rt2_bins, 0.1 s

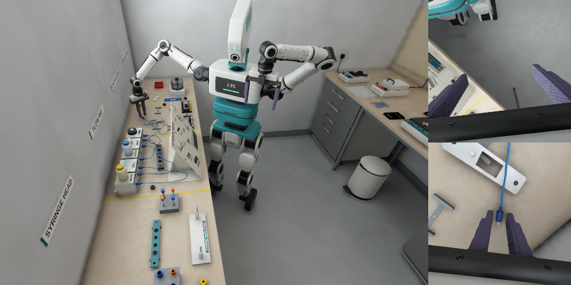R 207 -662 38, 0 0 -100, 91 -41 0, 26. L 306 213 409, 0 0 -100, 0 100 0, 128. Base. Camera 1316 442 985, -70 -33 -63, -43 90 2

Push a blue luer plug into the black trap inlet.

0 128 129 122 128 128 128 204 128 128 128 128 128 128 0 128 128 128
